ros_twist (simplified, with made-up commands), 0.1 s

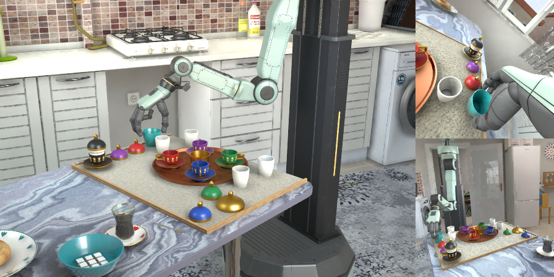R 586 -133 67, 1 0 -100, 98 -19 2, 72, tips 19 10 149, 31 102 150, 8 102 150, -13 49 79. Base. Camera 1379 1518 671, -50 -80 -33, -85 53 0

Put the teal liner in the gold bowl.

twist: {linear: {x: -0.002, y: 0.000, z: -0.007}, angular: {x: 0.00, y: 0.00, z: 0.00}}
gripper: {position: 0.055}
thumb: {thumb_x: 0.000, thumb_y: 0.035, thumb_z: 0.000}
index: {index_x: 0.000, index_y: -0.034, index_z: 0.000}
middle: {middle_x: 0.000, middle_y: -0.035, middle_z: 0.000}
ring: {ring_x: 0.000, ring_y: 0.000, ring_z: 0.000}
cmd_vel: {linear: {x: 0.000, y: 0.000}, angular: {z: 0.00}}
